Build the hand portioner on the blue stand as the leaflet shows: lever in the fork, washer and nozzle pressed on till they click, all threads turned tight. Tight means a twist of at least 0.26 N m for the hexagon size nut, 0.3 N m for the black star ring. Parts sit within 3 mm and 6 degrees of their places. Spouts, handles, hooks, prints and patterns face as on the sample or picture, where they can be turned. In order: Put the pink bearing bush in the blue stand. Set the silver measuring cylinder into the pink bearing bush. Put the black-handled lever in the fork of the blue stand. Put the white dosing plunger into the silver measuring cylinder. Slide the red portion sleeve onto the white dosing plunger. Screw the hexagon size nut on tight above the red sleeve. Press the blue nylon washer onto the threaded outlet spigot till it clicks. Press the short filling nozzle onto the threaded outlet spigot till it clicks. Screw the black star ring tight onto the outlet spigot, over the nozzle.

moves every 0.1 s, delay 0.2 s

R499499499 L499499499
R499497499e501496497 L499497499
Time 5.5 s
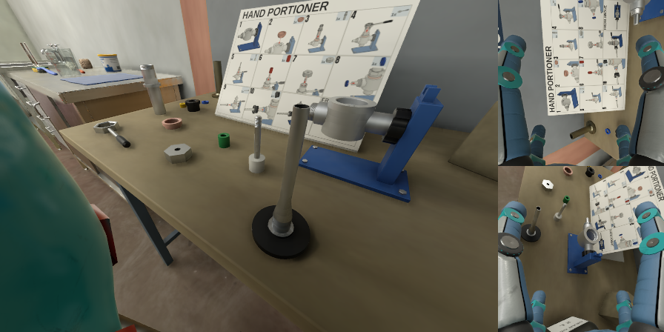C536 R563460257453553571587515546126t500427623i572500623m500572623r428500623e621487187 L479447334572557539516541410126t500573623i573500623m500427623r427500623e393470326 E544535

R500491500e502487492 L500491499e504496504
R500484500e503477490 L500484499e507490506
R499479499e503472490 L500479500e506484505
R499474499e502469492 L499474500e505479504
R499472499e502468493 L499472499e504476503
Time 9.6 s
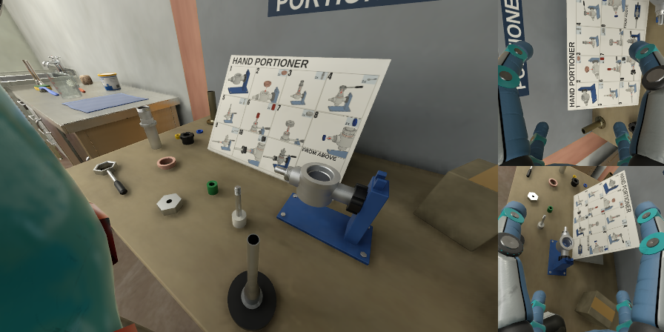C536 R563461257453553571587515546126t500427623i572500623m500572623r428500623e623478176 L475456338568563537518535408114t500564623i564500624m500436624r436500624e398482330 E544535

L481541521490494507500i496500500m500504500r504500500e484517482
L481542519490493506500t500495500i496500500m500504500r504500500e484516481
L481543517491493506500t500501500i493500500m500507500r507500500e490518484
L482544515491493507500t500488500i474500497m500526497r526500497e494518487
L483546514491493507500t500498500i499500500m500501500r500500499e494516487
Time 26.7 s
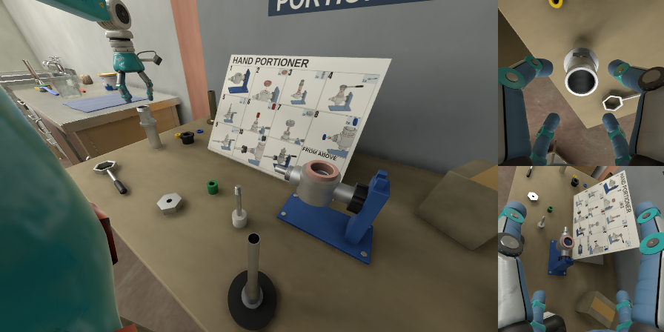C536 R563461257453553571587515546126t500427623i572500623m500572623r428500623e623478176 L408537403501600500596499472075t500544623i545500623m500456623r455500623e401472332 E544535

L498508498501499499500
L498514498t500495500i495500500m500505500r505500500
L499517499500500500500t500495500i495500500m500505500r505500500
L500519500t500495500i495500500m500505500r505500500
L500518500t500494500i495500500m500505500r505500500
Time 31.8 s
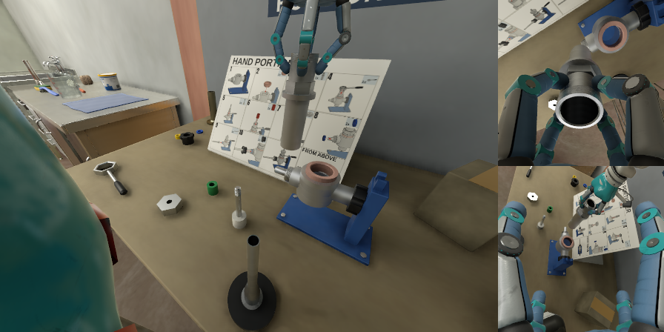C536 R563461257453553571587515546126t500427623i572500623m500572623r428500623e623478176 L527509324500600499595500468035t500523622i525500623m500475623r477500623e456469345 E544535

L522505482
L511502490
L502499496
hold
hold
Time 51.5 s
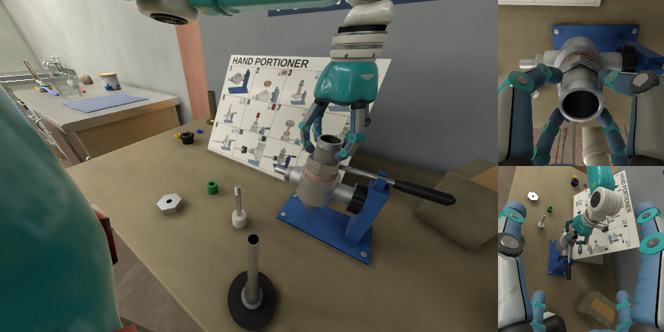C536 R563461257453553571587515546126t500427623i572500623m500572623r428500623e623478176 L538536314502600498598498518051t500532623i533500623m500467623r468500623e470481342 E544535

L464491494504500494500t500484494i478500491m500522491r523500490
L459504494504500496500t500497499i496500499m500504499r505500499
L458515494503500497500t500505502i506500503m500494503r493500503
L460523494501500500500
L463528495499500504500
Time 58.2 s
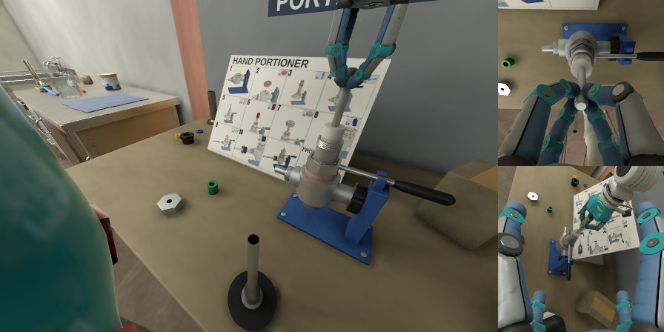C536 R563461257453553571587515546126t500427623i572500623m500572623r428500623e623478176 L538512314501600502598499518005t500511622i511500623m500492622r492500623e472467342 E544535

L499529500i471502479m502525481r527502480
L499528499i471502479m502525481r527502480
L499522499i471502479m502525482r527502481
L499516499i471502479m502525482r527502481
L500513499i471502479m502525482r527502481
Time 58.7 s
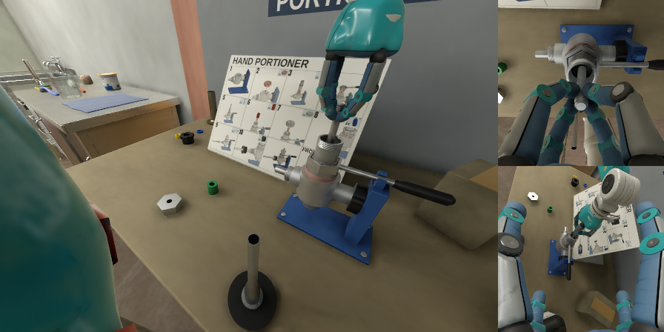C536 R563461257453553571587515546126t500427623i572500623m500572623r428500623e623479176 L538525314501600503598499518005t500511622i511500623m500492622r492500623e472474342 E544535

L499513499i471502479m502525481r527502480
L499512499i471502479m502525481r526502480
Lt500482489r527500479
hold
hold
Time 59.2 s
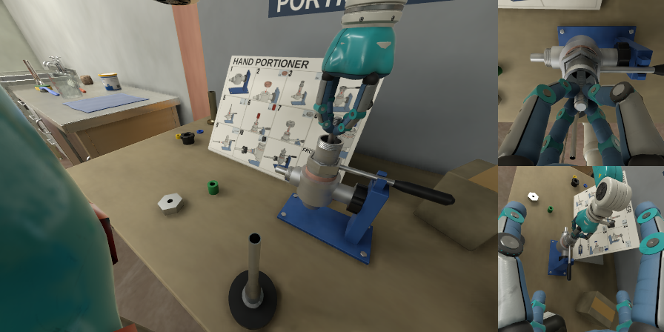C535 R563461257454553571587515546126t500427623i572500623m500572623r428500623e624479177 L539529314502600503598498518005t500511622i511500623m500493622r493500622e472476342 E544535

L499504500t500486492i477500486m500520487r521500486
L499498500t500495497i491500496m500507496r508500496
L499498500t500501500i501500500m500499500r499500500
L499498499500500500500t500502500i502500500m500498500r498500500
Lt500503499i503500499m500497499r498500499
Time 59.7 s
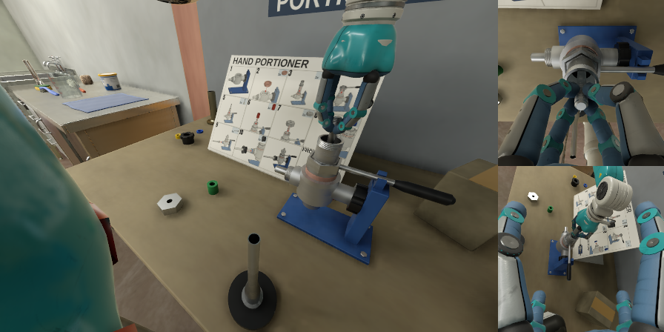C536 R563461257453553571587515546126t500427623i572500623m500572623r428500623e623479176 L538528314501600503598499518006t500512622i511500623m500492622r492500623e472475342 E544535

Lt500503499i504500499m500497499r497500499
Lt500508500i509500499m500490500r489500499
Lt500506501i507500500r490500500
Lt500504501m500492501r492500501
hold
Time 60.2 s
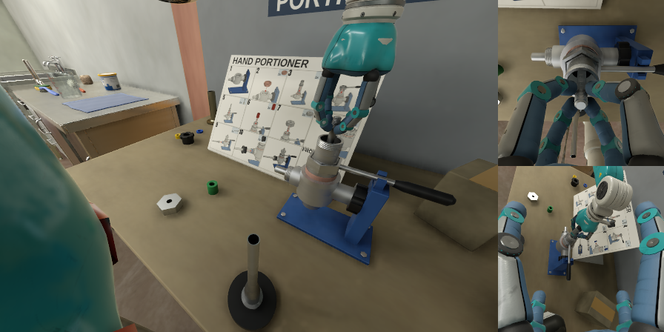C536 R563461257453553571587515546126t500427623i572500623m500572623r428500623e623478176 L538528314501600503598499518016t500517622i516500623m500488622r488500622e472475342 E544535

L499493499m500498501
L499485500
L500476500
L500468499
L499463499
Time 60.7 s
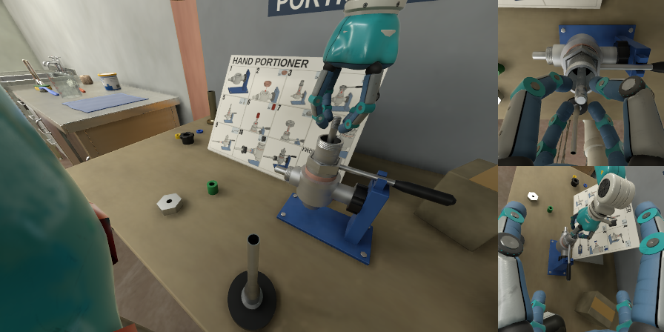C536 R563461257453553571587515546126t500427623i572500623m500572623r428500623e623478176 L538525314501600503598499518028t500521623i521500623m500480623r480500623e472474342 E544535

L499461499
L499466499
L499472500
L500482500
hold
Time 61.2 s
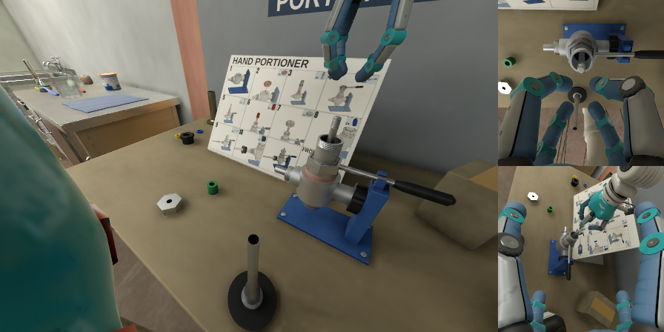C536 R563461257453553571587515546126t500427623i572500623m500572623r428500623e623478176 L538507314501600503598499518028t500521623i521500623m500479623r480500623e472464341 E544535

hold
L499499499
hold
B500500497
B500500492
B500500484
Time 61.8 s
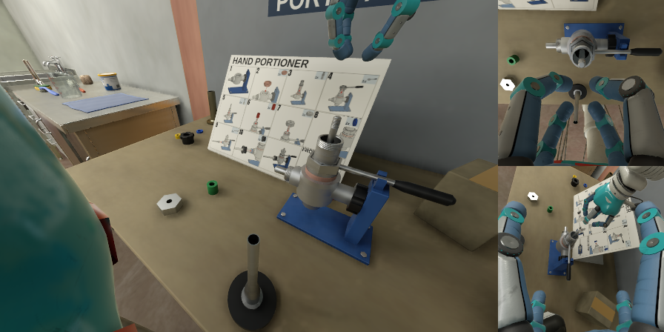C536 R563461257453553571587515546126t500427623i572500623m500572623r428500623e623478176 L538503314501600503598499518028t500521623i521500623m500479623r480500623e472462341 E544535

B500500476
B500499469
B500498464
R500499499 B500496458
L501500500 B500495453
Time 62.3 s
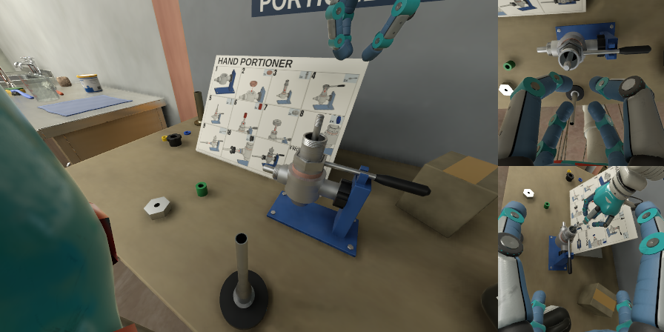C536 R563461257453553571587515546126t500427623i572500623m500572623r428500623e624479178 L538503314501600503598499518028t500521623i521500623m500479623r480500623e471462341 E544535

B500494447
B500492442
B500490439
B501488435
L501499500 B502486429
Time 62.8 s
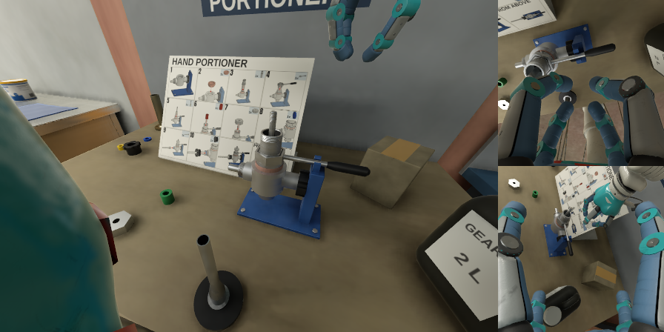C536 R563461257453553571587515546126t500427623i572500623m500572623r428500623e624479179 L538503314501600503598499518028t500521623i521500623m500479623r480500623e470462341 E544535

R501499499 B502484426
L501499499 B503481425
B503479425
B503476429
B503474429
